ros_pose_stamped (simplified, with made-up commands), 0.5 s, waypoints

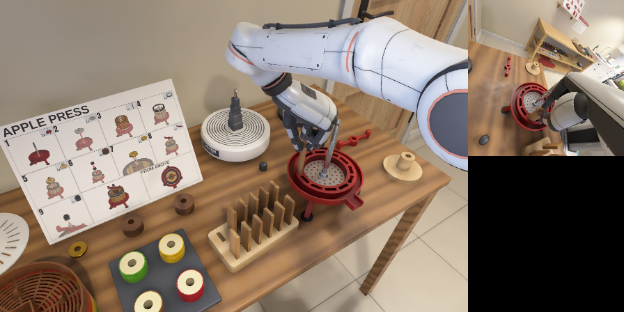R 659 111 179, -1 -2 -100, -22 -98 2, 0, tips 22 54 176, 23 79 178, 9 64 89, -14 61 80, -31 59 72. Base. Camera 95 372 711, 72 -11 -69, -15 -99 0
pose: {position: {x: 0.6593, y: 0.1108, z: 0.1792}, orientation: {x: 0.994, y: -0.110, z: -0.004, w: 0.010}}
gripper: {position: 0.0000}
thumb: {thumb_x: 0.0220, thumb_y: 0.0540, thumb_z: 0.1759}
index: {index_x: 0.0231, index_y: 0.0785, index_z: 0.1777}
middle: {middle_x: 0.0092, middle_y: 0.0642, middle_z: 0.0889}
ring: {ring_x: -0.0142, ring_y: 0.0605, ring_z: 0.0797}
little: {little_x: -0.0311, little_y: 0.0592, little_z: 0.0723}
base: {forward: 0.0000, left: 0.0000, turn_left: 0.000}

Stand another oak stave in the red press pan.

pose: {position: {x: 0.6590, y: 0.1107, z: 0.1826}, orientation: {x: 0.994, y: -0.110, z: -0.004, w: 0.010}}
gripper: {position: 0.0026}
thumb: {thumb_x: 0.0216, thumb_y: 0.0490, thumb_z: 0.1760}
index: {index_x: 0.0229, index_y: 0.0837, index_z: 0.1778}
middle: {middle_x: 0.0092, middle_y: 0.0627, middle_z: 0.0949}
ring: {ring_x: -0.0142, ring_y: 0.0595, ring_z: 0.0842}
little: {little_x: -0.0306, little_y: 0.0572, little_z: 0.0763}
base: {forward: 0.0000, left: -0.0001, turn_left: 0.000}
